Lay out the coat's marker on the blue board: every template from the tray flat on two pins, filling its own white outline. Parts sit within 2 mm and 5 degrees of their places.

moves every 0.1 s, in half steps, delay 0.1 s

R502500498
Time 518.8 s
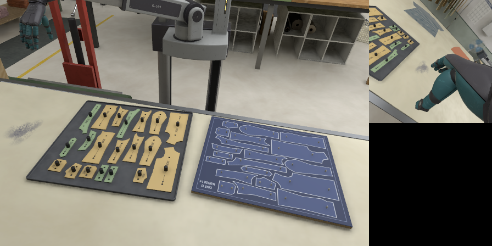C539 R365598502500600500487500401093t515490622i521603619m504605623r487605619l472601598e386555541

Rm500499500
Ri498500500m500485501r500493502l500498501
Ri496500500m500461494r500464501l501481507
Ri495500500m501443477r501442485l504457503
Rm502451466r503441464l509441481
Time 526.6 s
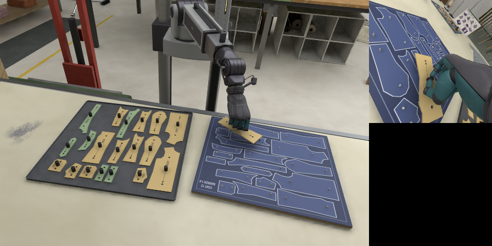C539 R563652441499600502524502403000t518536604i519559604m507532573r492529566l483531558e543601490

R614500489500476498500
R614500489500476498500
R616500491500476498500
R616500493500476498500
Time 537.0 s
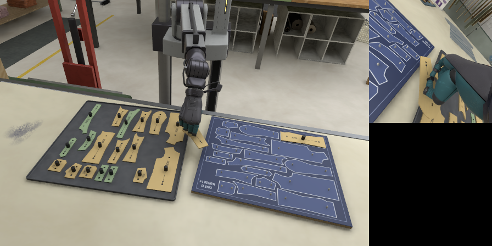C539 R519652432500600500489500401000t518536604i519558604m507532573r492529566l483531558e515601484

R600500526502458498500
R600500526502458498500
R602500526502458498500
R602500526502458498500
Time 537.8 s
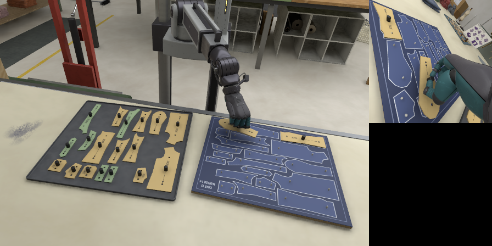C539 R561652444498600501546502411000t518536604i519558604m507532573r492529566l483531558e538600490

R586502521502464498500
R570506519502470498500
R555512514502476498500
R537520509502484498500
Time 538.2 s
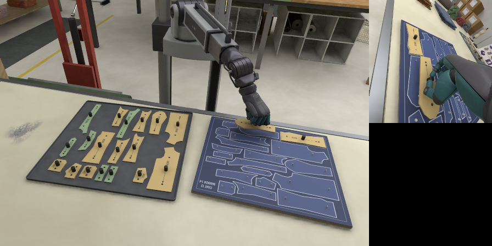C539 R578653448498600501566502425000t518536604i519558604m507532573r492529566l483531558e548601489

R522524504500492498500t500501499
R510520501500496498500t500500499i500497498m500501501r499501500l500500502
R504516500m500501503r499501501l500500504
R500508500m500501504r499501502
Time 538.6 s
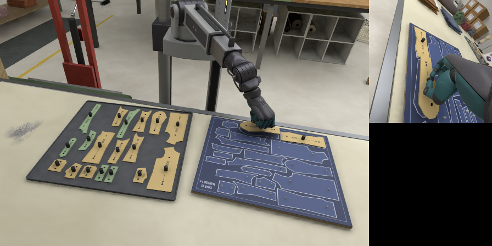C539 R583657449499600501570501429000t518535604i519558604m507533574r492529567l483531559e552604489

Rl501500504
hold
hold
R498502500498502500500
R498506500498504500500
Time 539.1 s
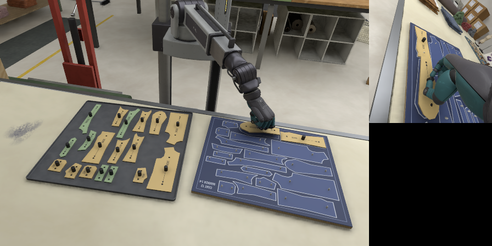C539 R583658449499600501570501429000t518535604i519558604m507533577r492530570l483531562e552605489

R498512500
R498516498m500500501r500500499
R498514498
R498508500
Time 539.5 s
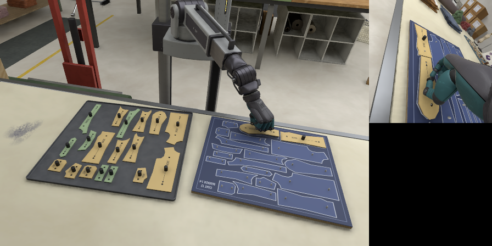C539 R583660449499600500569501428000t518535604i519558604m507533577r492530570l483531562e552607490

R498504500
hold
hold
hold
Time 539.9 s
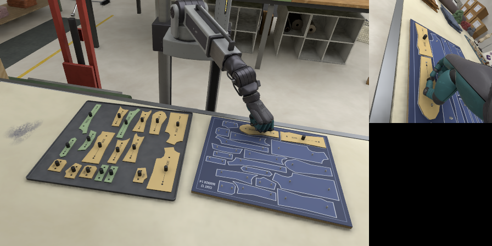C539 R583661449499600500569501428000t518535604i519559604m507533578r492530570l483531562e552608490

Ri500498499r500500499l500500501
Rt500500501i500499500r499500500l499500500
Rt500499500i500501500r499500500l501500500
Rr501500500l501500500
R498498498t500498500i500501500r501500500
R498494498t500498500i500501500
R496484500t500495501i499505501
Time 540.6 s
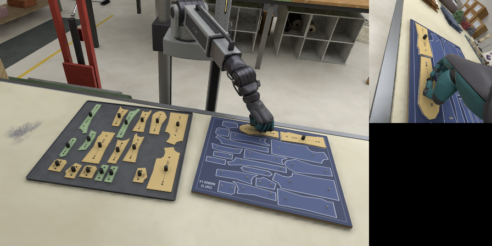C539 R583661449499600500569501428000t518533604i519560604m507533578r492530571l483530562e552608490

R490472501t500495500i499507501m500501503r499501503l500500502
R476470502t500497500r499500504l500501506
R458478501m500501503r499500504
R434490505500498500500m500501503r500501503l500501505
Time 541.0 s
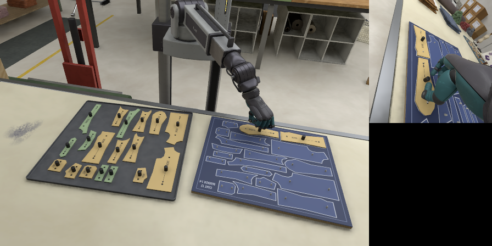C539 R581657450499600500569501428007t518528604i518567605m507534580r491530574l483531565e550604490

R416498508m500501503r500501502
R398500510m499501503
R388500511m499501503l500501502
R386500511500498500500i500499500m500501503
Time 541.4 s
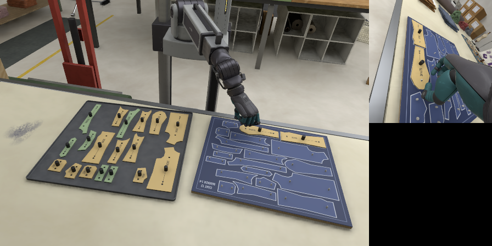C539 R565655451499600500570500428008t518528604i518567605m507535584r491531578l482531569e537603493

R383500511
R383500511
R384500511502498502500
R384500511
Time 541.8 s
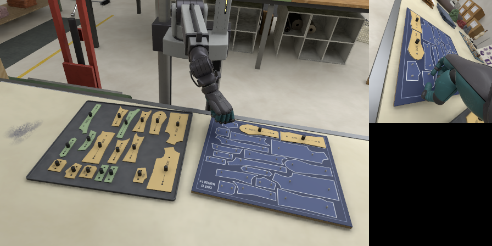C539 R541655454500600499570499429008t518528604i518567605m507536586r491531578l482532570e517603496

R384500511502498500500
R384500511
R384500509500498502500
R384500509500498502500
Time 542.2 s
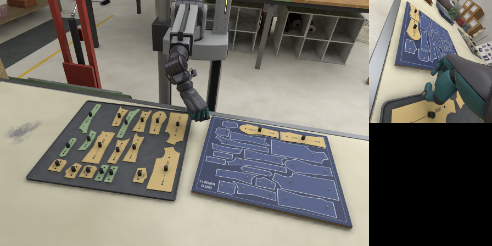C539 R518655457500600500571500430008t518528604i518567605m507536586r491531578l482532570e497603498

R382500509
R383500511502498500500
R384500511
R388502511
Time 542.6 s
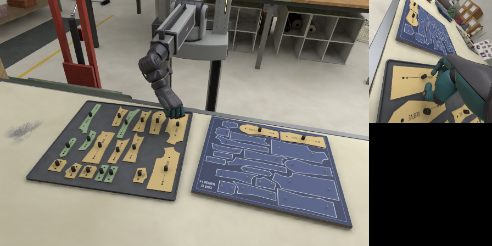C539 R493655459500600499572499431008t518528604i518567605m507536586r491531578l482532570e478603499

R394504508502498502500
R408508507
R424512506
R446514504
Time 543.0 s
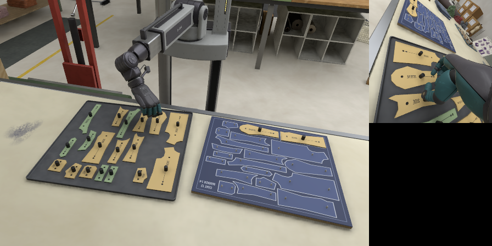C539 R472656461500600500573499432008t518528604i518567605m507536586r491531578l482532570e459604500

R466516501
R480514500
R490510501500498500500
R496506500
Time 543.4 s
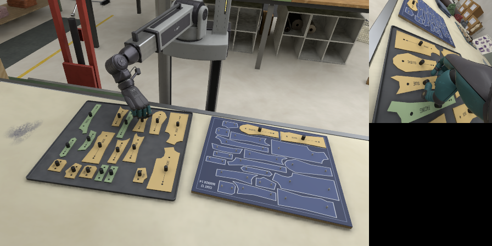C539 R464659462500600500573500432008t518528604i518567605m507536586r491531578l482532570e452607500

R500504500500500500500
R500502498
hold
hold
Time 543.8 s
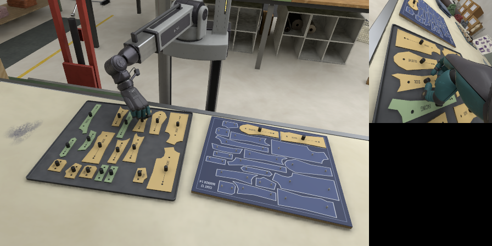C539 R463660462500600500574500432008t518528604i518567605m507536586r491531578l482532570e452607500

R500508498t500504499i500496499
R502516498t500505499i501495499
R502520500i501495499
R500518500i501495499
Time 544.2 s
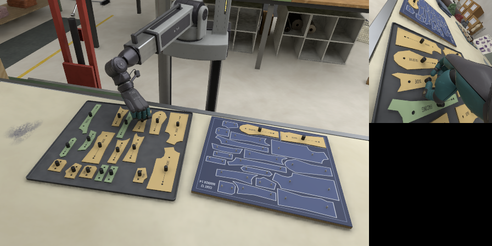C539 R464662462500600500574500432003t518532604i518563605m507536586r491531578l482532570e452609500

Rt500502500i501495499
R500504498t500502500i501496499
Rt500499500i499500500
Rt500501499i500498499m500499498r500499498l500500499
Rt500503498i500497498m500498496r500499496l501499497
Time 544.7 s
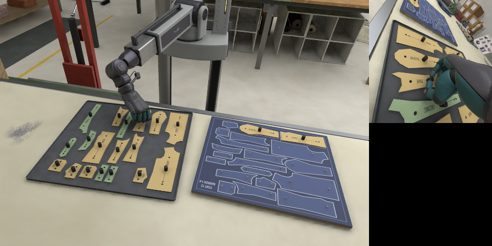C539 R464664462500600500574500432000t518533604i519559604m507536586r491531578l482532570e452611500

Rt500504498i501496498m500498496l502499496
Ri501496498m500498496r500499496l502500496
R500498498t500503499m500498496r500499496l501500496
R500492498m500499496r500499496l501499496
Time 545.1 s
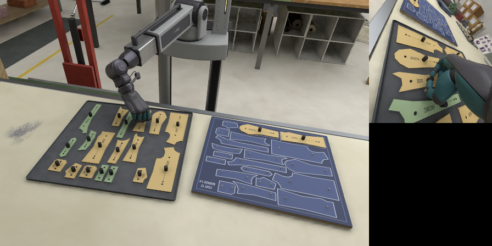C539 R464664462500600500574500432000t518535603i519558604m507534581r491530574l483531565e452611500

R500482498500502500500m500499496r500499496l501500497
R504470498500504500500m500499496r500499496l501500497
R514460497500506500500
R530462494500514500500m500500497r500500496l500500499
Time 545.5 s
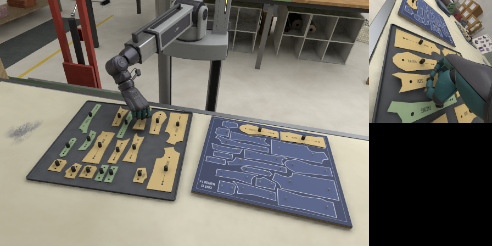C539 R464659462500600500572500431000t518536604i519559604m507532576r492529570l484531560e453608500

R549468488500522500500
R571478483500532500500
R591484479500540500500m500500498r500500497
R603490478500546500500
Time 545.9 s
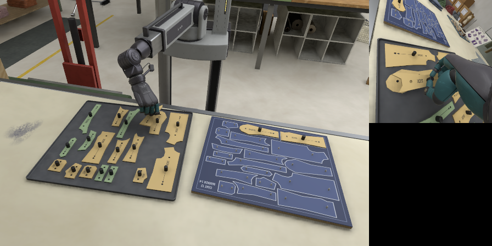C539 R476653459500600500559500419000t518536604i519559604m507532574r492529568l483531559e464602502

R607496478500550500500
R612500475500552500500
R612500475498550500500
R612500475498550500500
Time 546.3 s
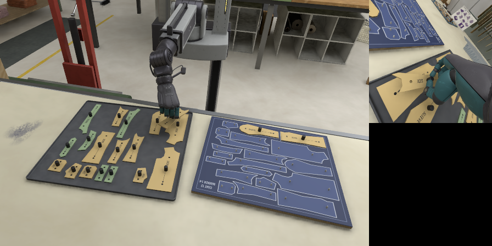C539 R499652455500600501527501404000t518536604i519559604m507532573r492529567l483531559e488600504

R612500475498552500500
R612500473500552500500
R612500473500550500500
R612500475500552500500
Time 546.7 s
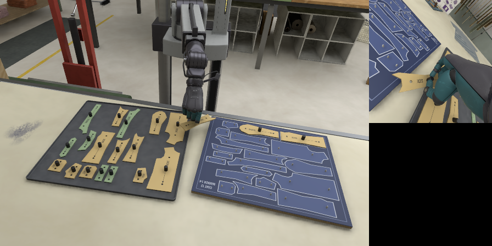C539 R522652450500600501490501400000t518536604i519559604m507532573r492529567l483531559e515600502

R610498475500552500500
R608498476500552500500
R608500474500550498500
R602500476500548498500
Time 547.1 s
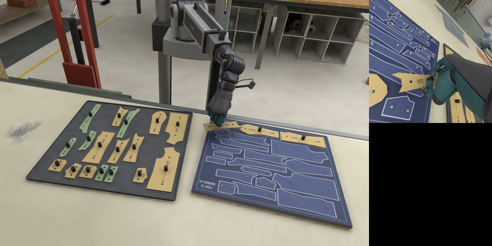C539 R545652445500600502455501411000t518536604i519559604m507532573r492529567l483531559e543600495

R595502479500544500500
R579506482500536500500
R559512485500528498500
R539518489500518498500
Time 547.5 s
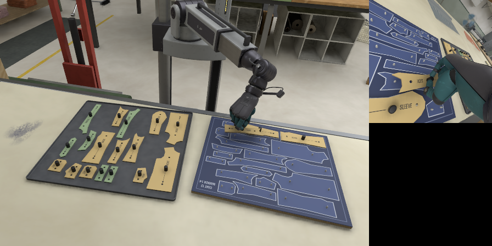C539 R564653441501600501431501428000t518536604i519559604m507532573r492529567l483531559e567601486

R524524494500510500500
R510522497502506500500
R504516498
hold
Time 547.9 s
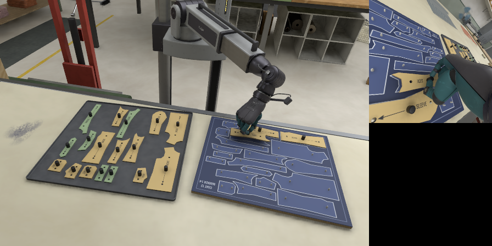C539 R569657440501600501425502433000t518536604i519559604m507532573r492529567l483531559e574605482

hold
hold
R500502498498504500500
R500506498496506500500
R500512498498506498500
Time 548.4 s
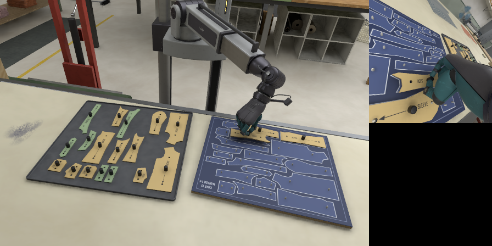C539 R569658440501600501425501434000t518536604i519559604m507532573r492529567l483531559e574606482

R498516500
R498512498500500500500
R498508498
hold
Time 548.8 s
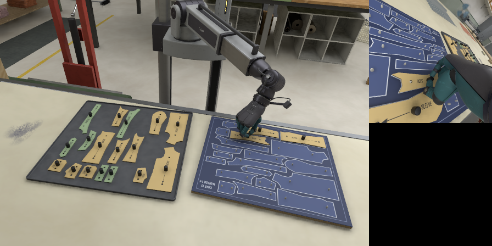C539 R569661440501600500423501436000t518536604i519559604m507532573r492529567l483531559e575608482

hold
R498500500
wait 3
Rt500501499i500498499r500500499
R498502498t500500501i500499500r500500499l499500500
Rt500499500i500501500r499500500l500500499
R498500500r499500500l501500500
R498496500t500499500i500501500r501500500l501500500
R498490498t500498500i500501500r501500500
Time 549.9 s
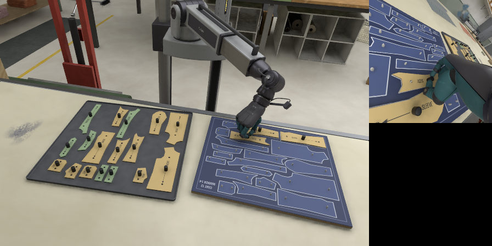C539 R569661440501600500423501436000t518535604i519560604m507532573r491529567l483531558e575609482

R492478497500498500500t500494501i500505501m500500501l500500501
R484468497500494500500t500493501i499507501m500501507r499500503l500500502
R467474494500486500500t500496500i499505501m500502509r499500505l500501508
R447488490500478500500t500499499i499502500m499503509r500500505l500501506
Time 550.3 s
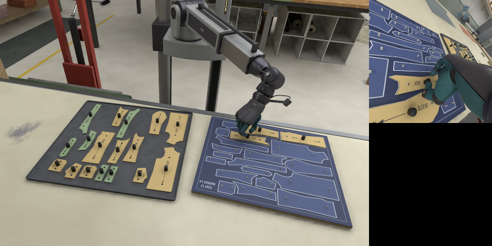C539 R568657439501600500425501434005t518529605i519565605m507532575r492529568l483531559e573605482

R423496486500468500500m499503507r500501503
R407498485500458500500m500501503r500501503l500500502
R394500482500452500500m500501503r499501503l500500502
R388500481500450500500r499501503l500500502
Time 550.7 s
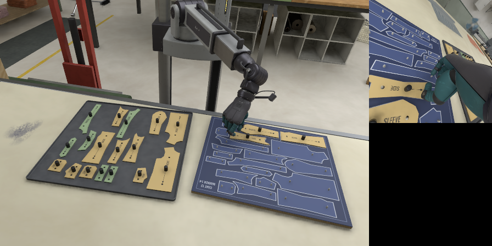C539 R554655437501600500441501419008t518528604i518567605m506535585r492530574l483531565e557604484

R384500481500448500500r500501502l500501502
R382500481498448500500r500501502l500501502
R382502479498448500500l500501502
R384502479498450500500l500501503
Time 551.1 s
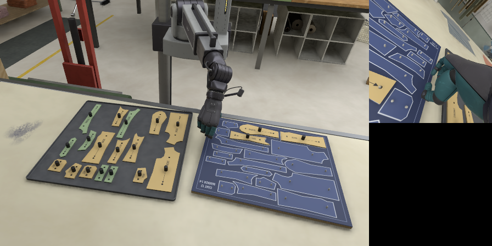C539 R530655433500600501475501403008t518528604i518567605m506536586r491531577l482532567e529604485

R382500481500448500500
R384500481500448500500
R384500481500448500500
R382500479500448500500l500500501
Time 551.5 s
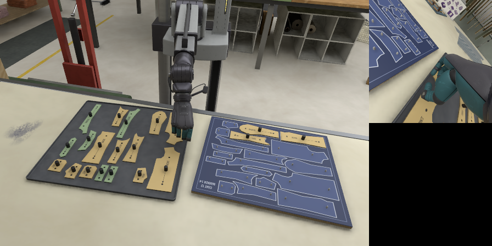C539 R507656429500600501511501401008t518528604i518567605m506536586r491531578l482533570e501604481

R382500479500448500500
R384500481498448498500
R392502482498452498500
R400504482500454500500
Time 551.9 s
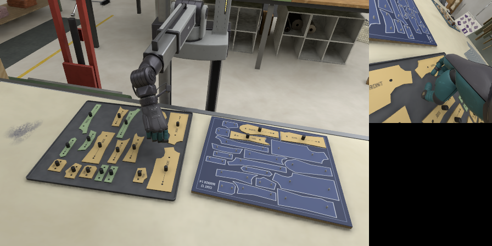C539 R483656425500600500547500412008t518528604i518567605m506536586r491531578l482532570e473604472

R417508484500462502500
R435512489500472500500
R455514493500482500500
R474514496502488500500
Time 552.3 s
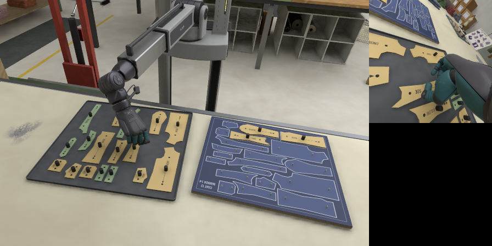C539 R465657422500600499569499428008t518528604i518567605m506536586r491531578l482532570e452606463

R486512497
R494510498500498500500
hold
hold
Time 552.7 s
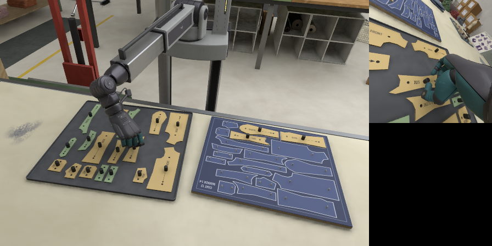C539 R461659422501600500573499432008t518528604i518567605m506536586r491531578l482532570e447608461

hold
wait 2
R502500500
hold
hold
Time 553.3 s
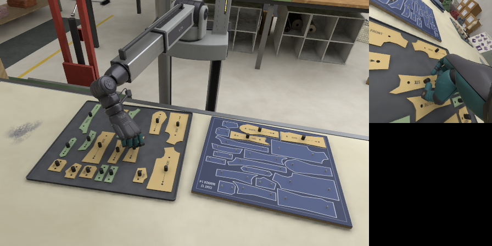C539 R462660422501600499573499432008t518528604i518567605m506536586r491531578l482532570e448608461

hold
R498508498500498502500t499504500i500496500
R498516498t500505500i501495499
R500520500i501495499
R500516500i501495499
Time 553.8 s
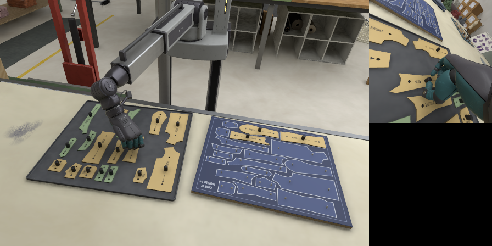C539 R461662421500600500574500432003t518532604i518563605m506536586r491531578l482532570e448609461

Rt500502500i500495499
R500504500t500502500i501495499
Ri500499500
Rt500501499i500498499r500500498
Rt500502498i500497498m500498496r500499496l501499497
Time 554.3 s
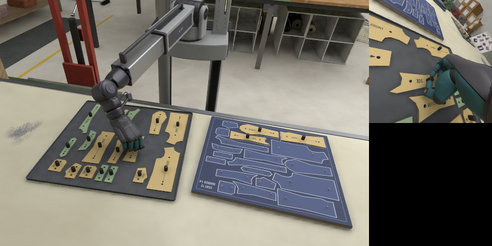C539 R462663422500600499574500432000t518534604i519559604m506536586r491531578l482532570e448611461

Rl501499496
Rt500504498i501495498m500498496r500499496
R500498498m500498496r500499496l501499496
R498490498m500499496r500499496l501500496
R500482500m500499496r500499496l501500496
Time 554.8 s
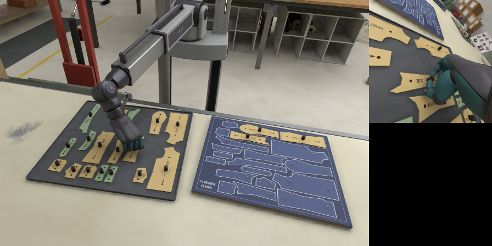C539 R462663422500600499574500432000t518535604i519558604m506534581r491530574l483531565e448611461

R506470500500502500500i501495497m500499496r500499496l501500497
R514460499500506500500m500499496r500499496l501500497
R530460498500514500500m500500497r500499496
R548468496500520500500
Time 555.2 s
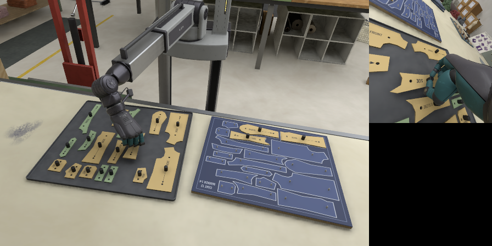C539 R463658421500600499573500431000t518535604i519558604m506532576r492529569l483531560e450606461

R572478494500530500500m500500497r500500497
R588486495500536500500
R602492496500540500500
R610496494500544500500
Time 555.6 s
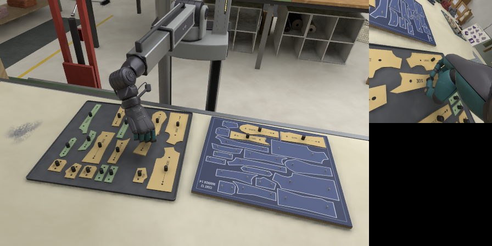C539 R476653421499600500557500418000t518536604i519558604m507532573r492528567l483531559e465602465

R612500493500546500500
R614500493500546500500
R612500493500546500500
R610498494500546500500
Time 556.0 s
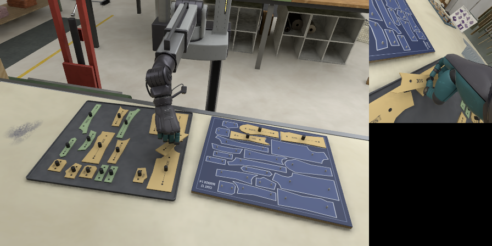C539 R500652420500600501528501404000t518536604i519558604m507532572r492528567l483531558e491601469

R612500493500546500500
R614500493500546500500
R612500493500546500500
R612498493500548500500
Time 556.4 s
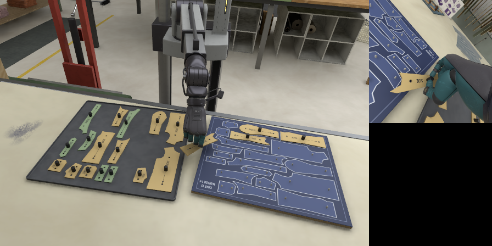C539 R523652418500600501496501400000t518536604i519558604m507532572r492528567l483531558e518601470

R610500494500546500500
R610500494500546498500
R610500494500546498500
R608498492500546500500
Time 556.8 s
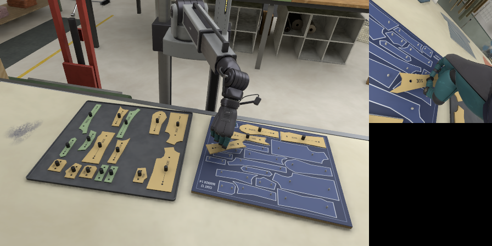C539 R546652417500600501463501407000t518536604i519558604m507532572r492528567l483531558e546601467

R604500492500544500500
R596500495500540500500
R578506496500532500500
R562510495500526500500
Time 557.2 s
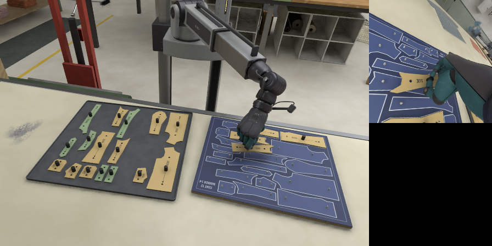C539 R568652416501600501436501423000t518536604i519558604m507532572r492528567l483531558e572601462

R540520497502518498500
R524524498502510498500
R510522499
R504514498
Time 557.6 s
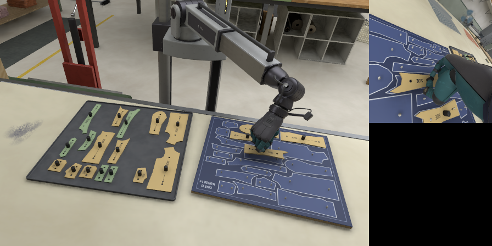C539 R578656415501600501426502433000t518536604i519558604m507532572r492528567l483531558e583604458

hold
hold
hold
R498500500500502500500
hold
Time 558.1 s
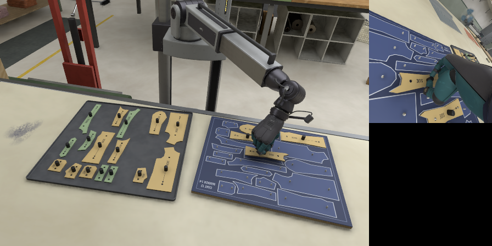C539 R579658415501600501426502433000t518536604i519558604m507532572r492528567l483531558e584606458

R498502498498502502500
R496504498498502504500
R496510498
R498514498
